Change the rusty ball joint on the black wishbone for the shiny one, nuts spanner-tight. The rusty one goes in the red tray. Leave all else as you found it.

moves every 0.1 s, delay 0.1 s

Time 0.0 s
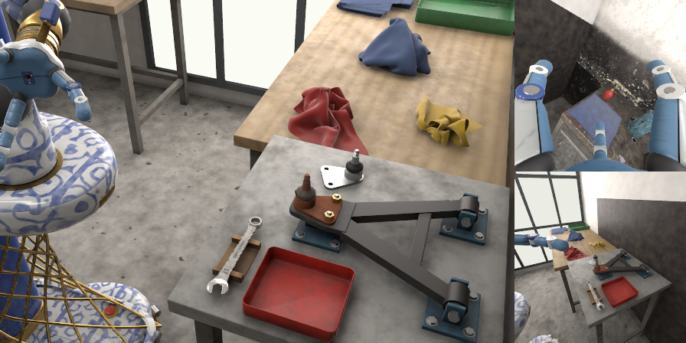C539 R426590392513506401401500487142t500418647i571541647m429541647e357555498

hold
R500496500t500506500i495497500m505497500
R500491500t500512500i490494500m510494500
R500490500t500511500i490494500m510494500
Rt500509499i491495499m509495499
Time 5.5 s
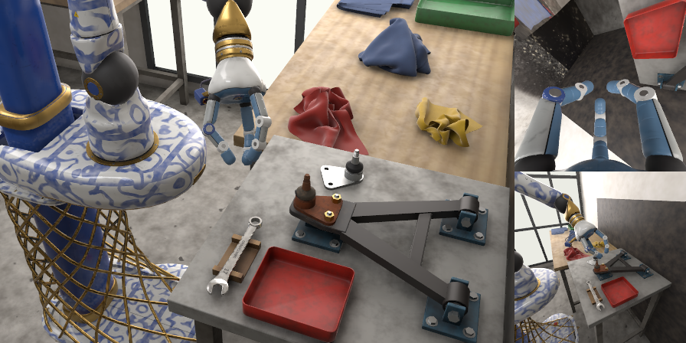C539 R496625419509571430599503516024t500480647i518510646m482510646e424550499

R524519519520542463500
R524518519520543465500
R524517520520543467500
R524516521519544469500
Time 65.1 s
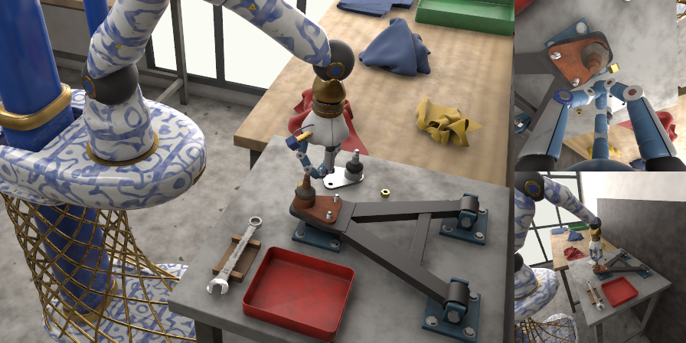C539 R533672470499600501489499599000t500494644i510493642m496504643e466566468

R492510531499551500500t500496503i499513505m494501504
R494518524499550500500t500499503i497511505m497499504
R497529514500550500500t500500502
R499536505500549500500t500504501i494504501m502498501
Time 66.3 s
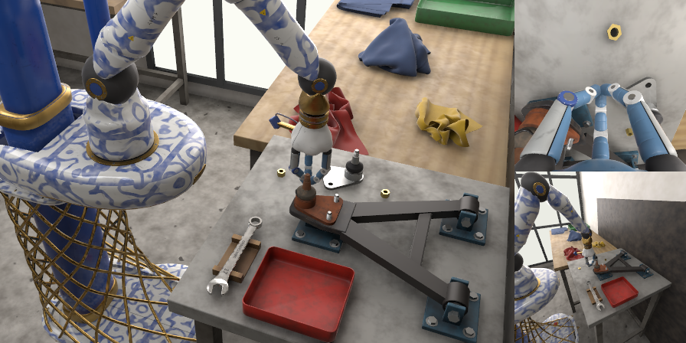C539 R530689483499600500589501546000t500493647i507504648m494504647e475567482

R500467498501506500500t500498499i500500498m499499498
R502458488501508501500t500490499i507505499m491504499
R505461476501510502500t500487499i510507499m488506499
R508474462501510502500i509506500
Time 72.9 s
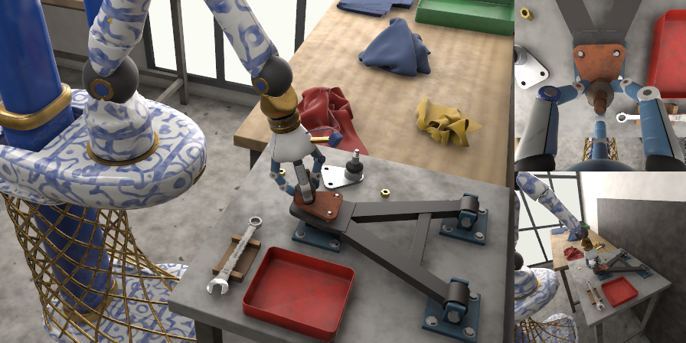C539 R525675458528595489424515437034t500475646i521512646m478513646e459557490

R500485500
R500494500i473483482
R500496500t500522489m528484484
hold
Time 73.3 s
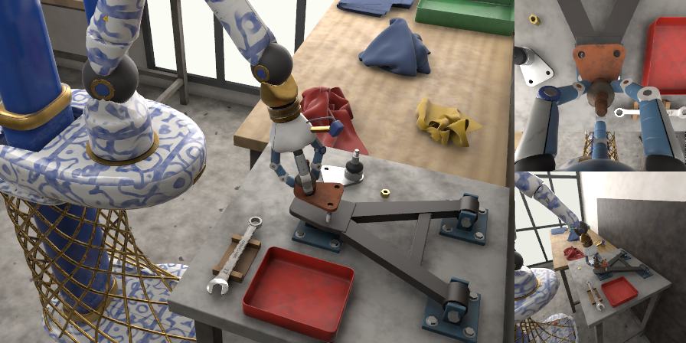C539 R525670458528595489424515437033t500476646i521513646m478513646e454555492

hold
R497496484
R495494466
R493494452
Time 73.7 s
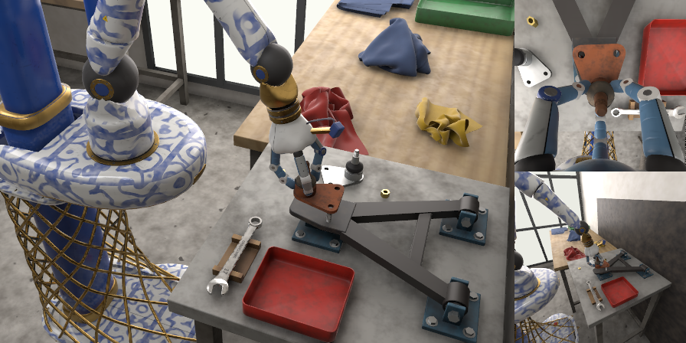C539 R524669453528595489424515437033t500476646i521513646m478513646e454555491

R493497447
R492498445
R492500445m528485484
R492505446
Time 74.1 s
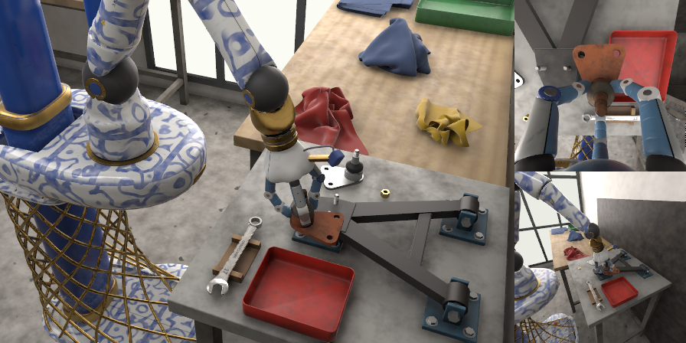C539 R521668431528595489424515437033t500476646i521513646m478513646e457557482

R493513450
R494522460
R495525471
R497517485
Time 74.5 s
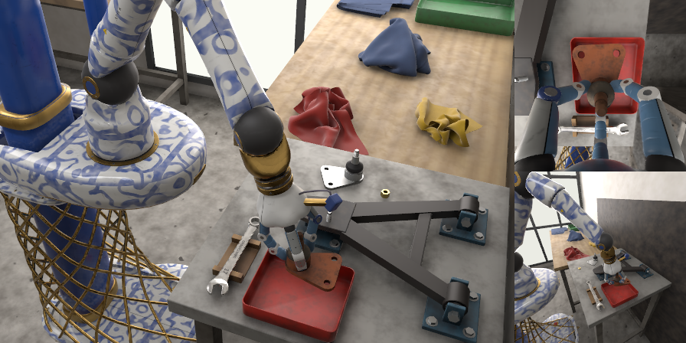C539 R519676412528595489424515437033t500476646i521513646m478514646e462563469

hold
hold
hold
hold
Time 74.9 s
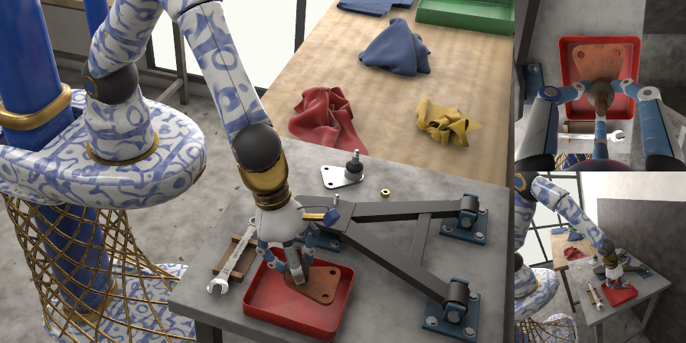C539 R518679409528595489424515437033t500476646i521513646m478514646e464566465

hold
R499509499
R499520498
R500523498
R500518500500500499500i473484483m528486484
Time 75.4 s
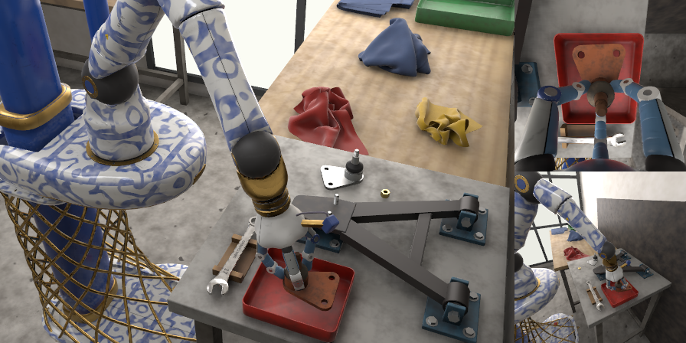C539 R518683409528595489424515437033t500476646i521513646m478514646e466568463

R499513500
R499509500
R500504500
hold
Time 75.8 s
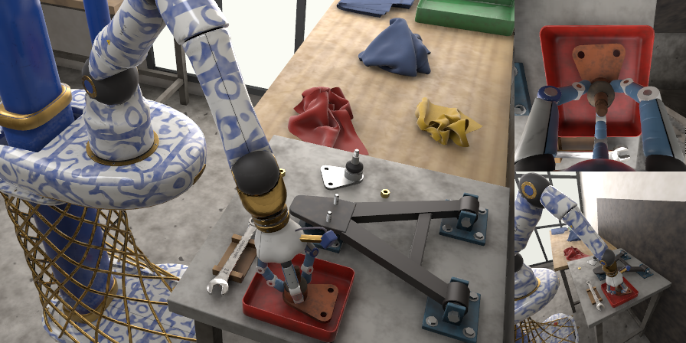C539 R518690408528595489424515437033t500476646i521513646m478514646e467571459

hold
R500501500t500512495i485491493m515492493
Rt500501500i499500500m501500500
Rt500499500i500501500m499500500
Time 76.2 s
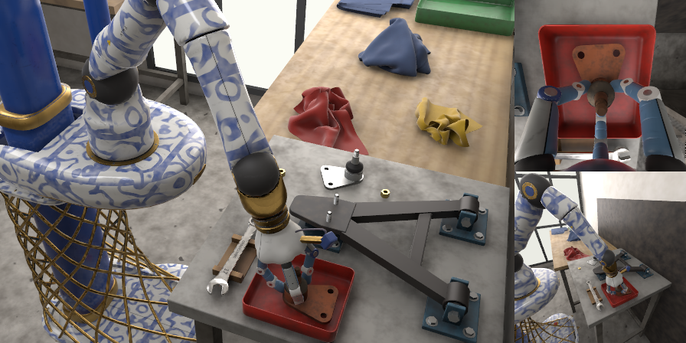C539 R518691408528595489424515437034t500476646i522513646m478514645e467571459

Rt500499500i501501500m499501500
Rt500498499m498501500
Rt500498499i501501499m498501500
Rt500491500i508505500m492504501
Rt500489501i511506500m490505501
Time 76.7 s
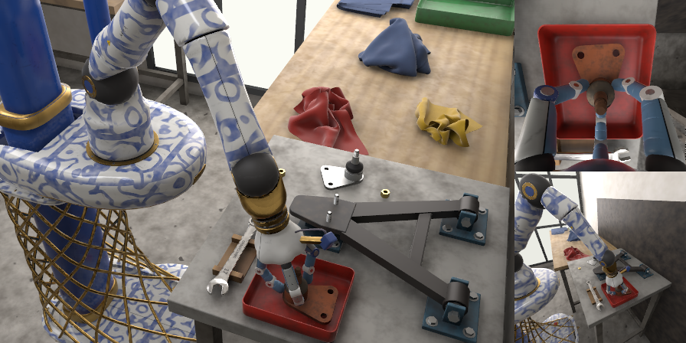C539 R518691408529595489424515437041t500472646i524514646m475516646e467571459

Ri508504500m493503501
Rt500496500
Rt500499500
hold
R500489500
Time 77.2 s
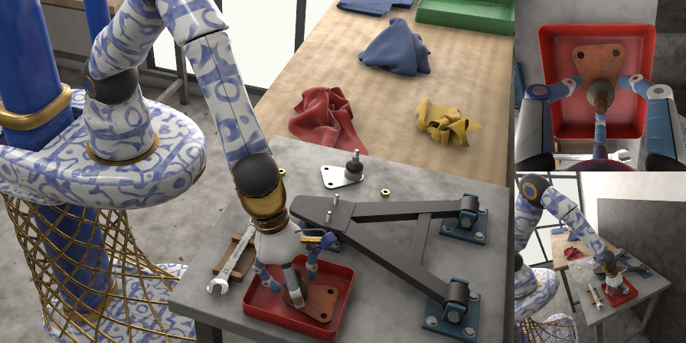C539 R518691408529595489424515437060t500462646i533519646m468519647e467571459

R500472500
R501456503e487482521
R503448507e484480525
R506454513498490503500
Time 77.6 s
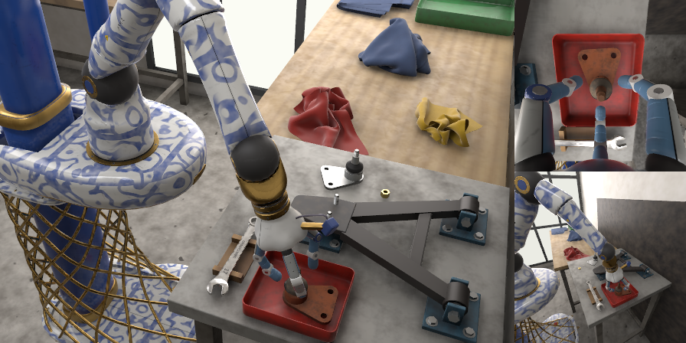C539 R518680409529595488424516437060t500462647i533519646m467519647e464566464

R510470522494473506500
R514485530491460508500
R517493535490456509500
R518497538490455508500
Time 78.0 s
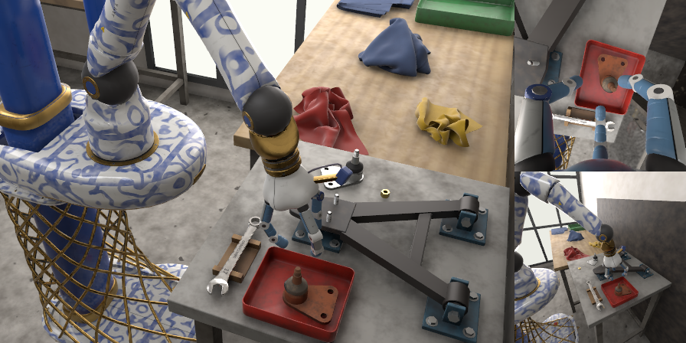C539 R522666418526596490449505414060t500462647i533519646m467519647e460561472

R518499540491455508500
R517499540492455508500
R518499539492455507500
R518500539493455507500
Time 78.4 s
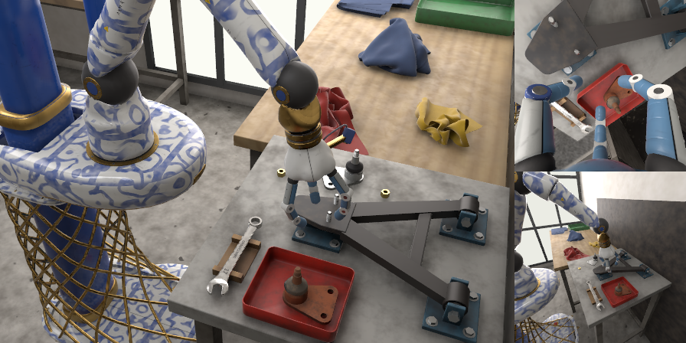C539 R530666434520598492513489402060t500462647i533519646m467519647e461560477

R518500539494455507500
R518501540494455506500
R518501540495455506500
R518500540496455506500
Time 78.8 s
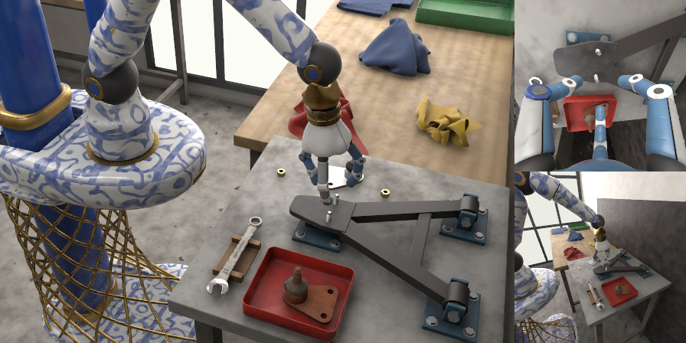C539 R537666451515599493573484433060t500462647i533519646m467519647e464561480

R518500539496455506500
R517500539496454506500
R517500539497454505500
R518501539498454505500
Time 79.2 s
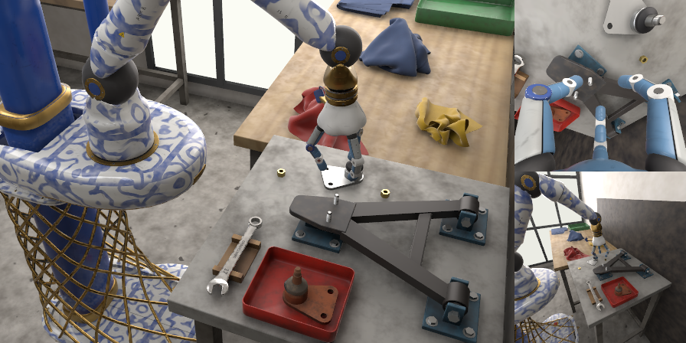C539 R545666468509599495599490495060t500462647i533519646m467519647e469563481

R518501539499454505500
R518500539499455505500
R517500539500455504500
R515506534501460503500
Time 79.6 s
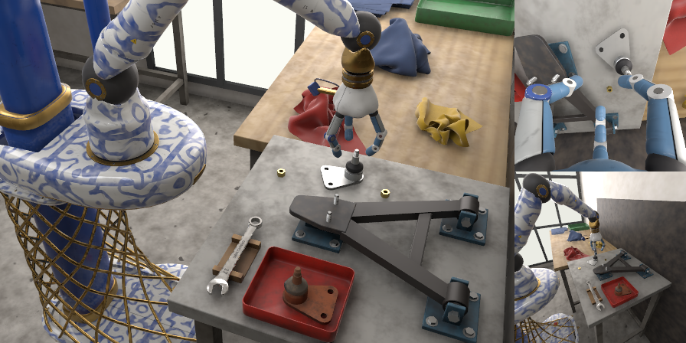C539 R552666484504600497581499559060t500462647i533519646m467519647e477569481

R511516525501470502500
R507517515500482501500
hold
R500501501
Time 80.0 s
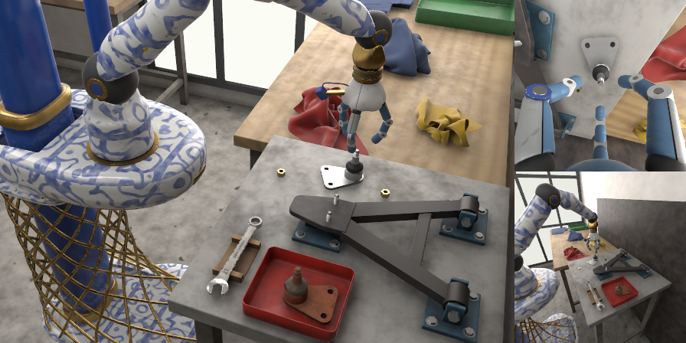C539 R557671496500600499546501589060t500462647i533519646m467519647e485575482

hold
hold
R500516498
R500531497
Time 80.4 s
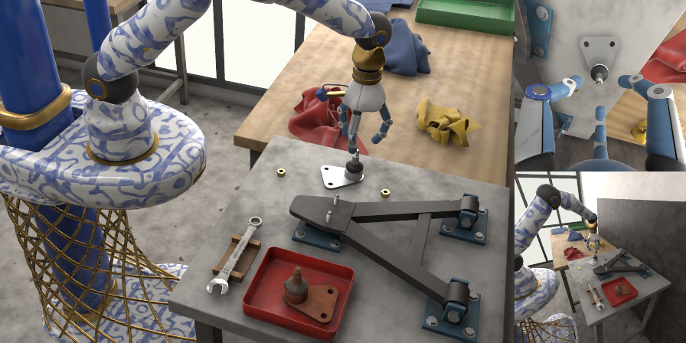C539 R557671496501600499545501589060t500462647i533519646m467519647e485575482

R500538498
R499536500
R499529500
R500520500
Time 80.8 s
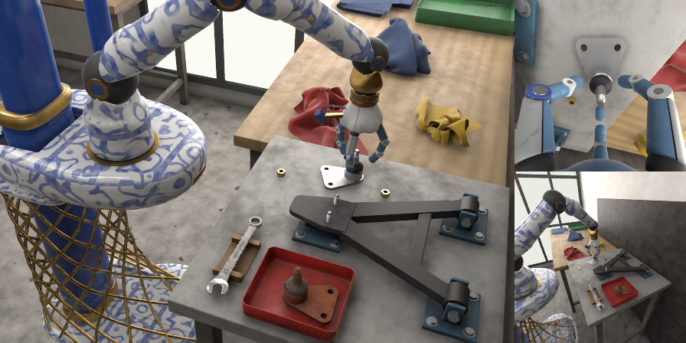C539 R557686495500600499545501589060t500462647i533519646m467519647e490581481

R500510500
hold
hold
hold
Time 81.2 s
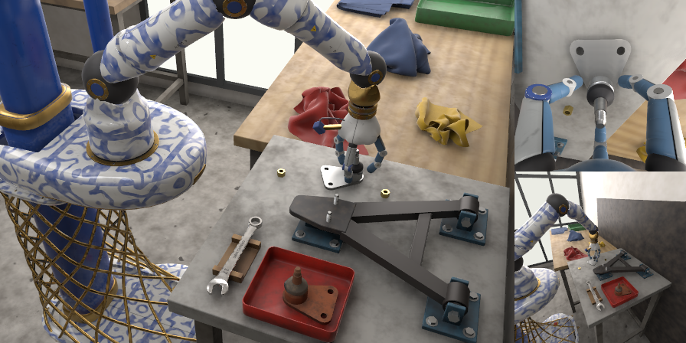C539 R557691495501600499545501589060t500462647i533519646m467519647e492583481

R500500500
Rt500503500i498499500m503498500
Rt500505500i496498500m504497500
Rt500505500m504497500
Rt500505500i496498500m505497500
Rt500505500i496498500m505497500
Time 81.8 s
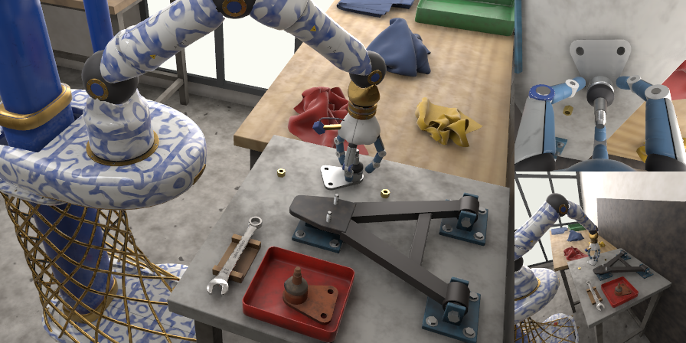C539 R557692495501600499545501589051t500467647i530517646m471517647e492583481

Rt500505500i496498500m505497500
Rt500505500i496498500m505497500
Rt500505500i496498500m505497500
Rt500505500i496498500m502499500
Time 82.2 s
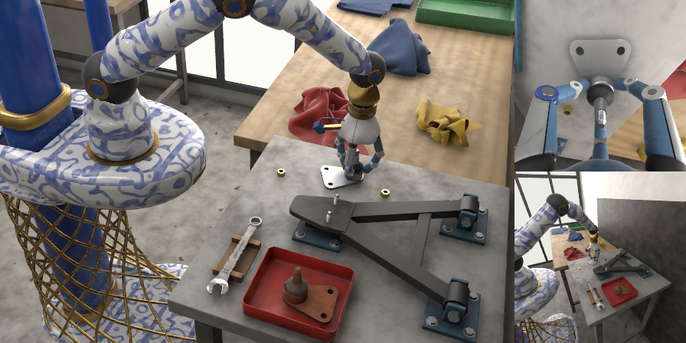C539 R557692495501600499545501589040t500473647i526515646m476514647e492583481

Rt500499500i496498500m500500499
Ri499499500m500500499
Rt500510496i490494496m513492494
Rt500518493i481489491m522487490
Ri483490492m520488491
R500498500t500517493i480488490m522487489
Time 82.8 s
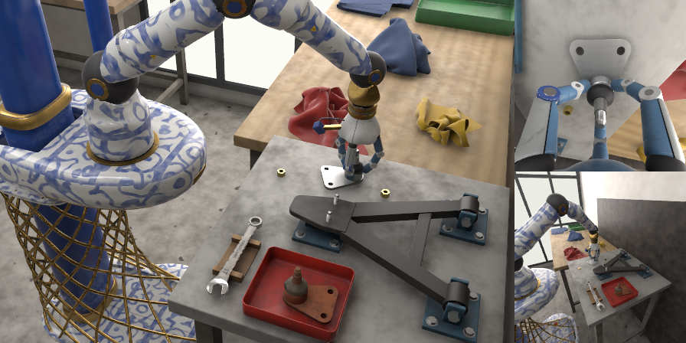C539 R557692495501600499545501589035t500475646i522513646m478513646e492583481

R500490500
R500480500t500518492i479487489m523487488
R499474500t500520491i476486487m525485486e491490496
R499474500t500523489i473485484m528484483e492491496
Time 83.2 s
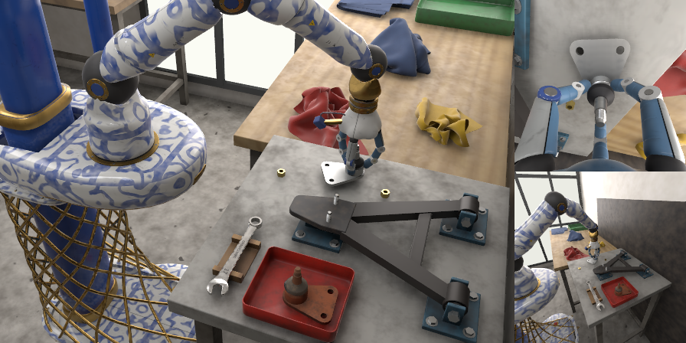C539 R557687495501600498545501589034t500475646i523513646m479513646e490581481

R500483499i471485483m528483483e496495499
hold
Rt500523489
hold
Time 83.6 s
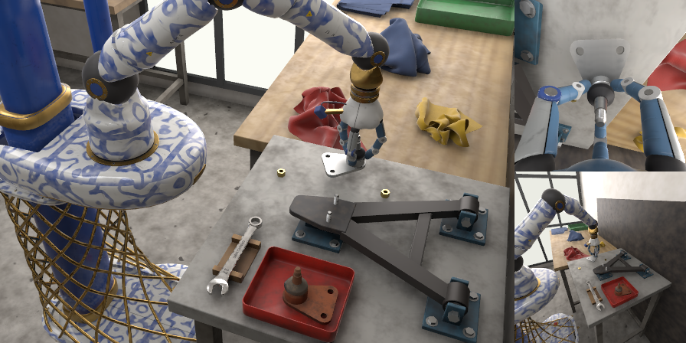C539 R557682495501600499545501589034t500476646i522513646m479513646e488579480

R499497500500501500500
R498492499500510500500
R497486497501521501500
R496483497501526501500
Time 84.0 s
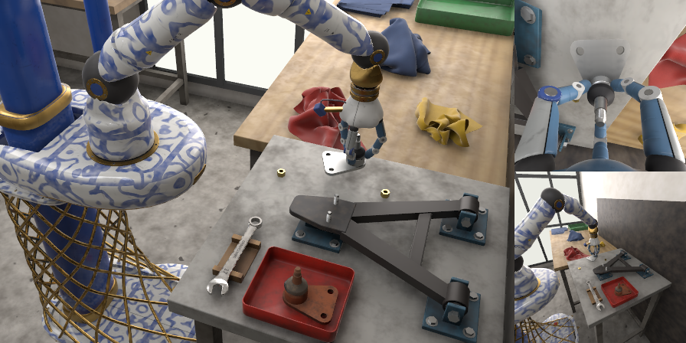C539 R557680495501600499554501584034t500476646i522513646m479513646e487578480

R496483496500527500500
R495484496500527500500
R494485495500527500500
R494486495500527500500
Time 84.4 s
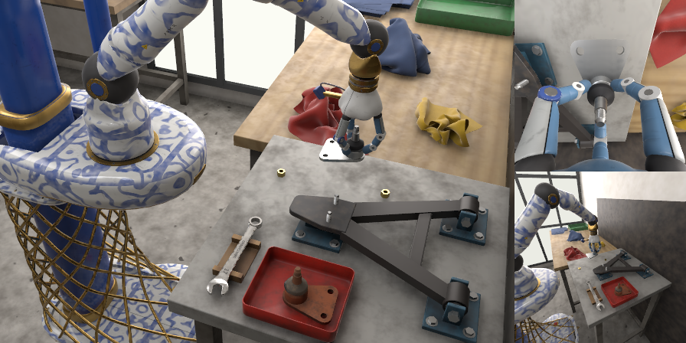C539 R555674493501600499583500556034t500476646i522513646m479513646e484574483

R493487494501527501500
R492489493501526501500
R492491493500526500500
R491493493500527500500
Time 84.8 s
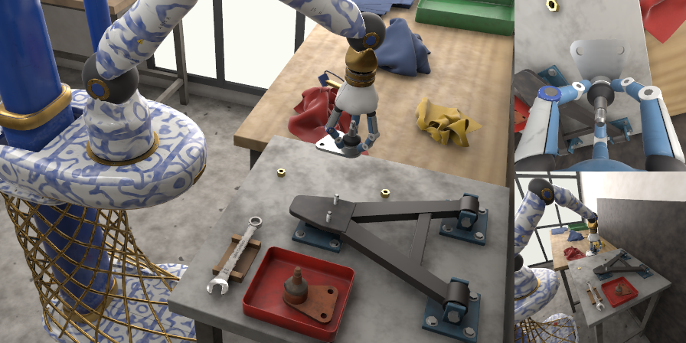C539 R552669490500600500598500520034t500476646i522513646m479513646e480570485

R491493492500527500500
R489495491501526501500
R489496490501526501500
R488498489500527501500
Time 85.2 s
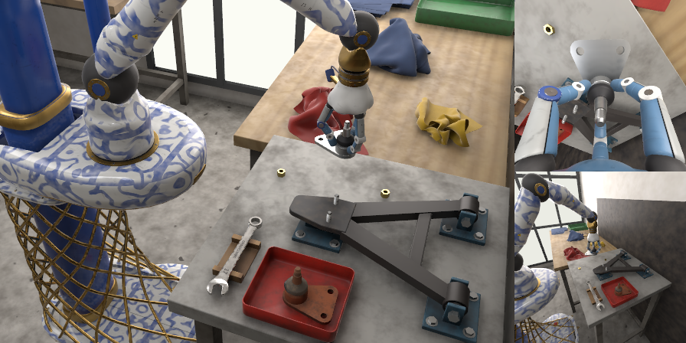C539 R548667487500600500598500480034t500476646i522513646m479513646e476567487

R488498490500527500500
R487499490500526500500
R487499489500526500500
R488499489500527501500
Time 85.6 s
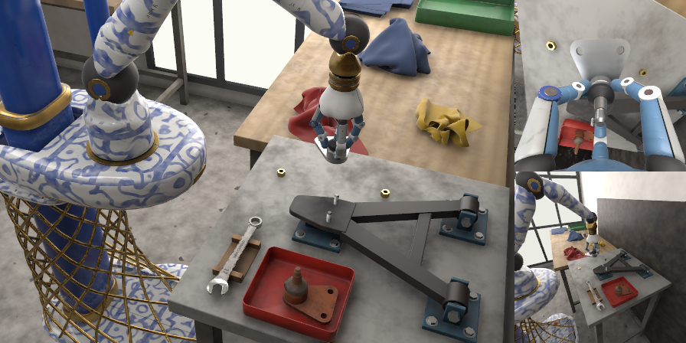C539 R543668483500600500583500444034t500476646i522513646m479513646e473565488

R488498489501527501500
R488498490501526500500
R487499489500526500500
R487499489500527500500
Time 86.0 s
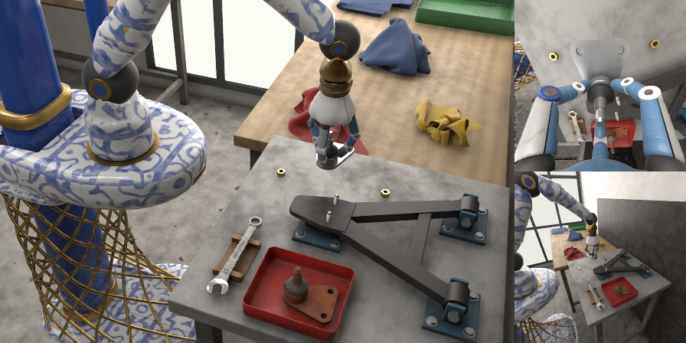C539 R538668478500600501554500416034t500476646i522513646m479513646e470563488

R488498489500527500500
R487498490500526501500
R488498490500526501500
R488499490500527500500
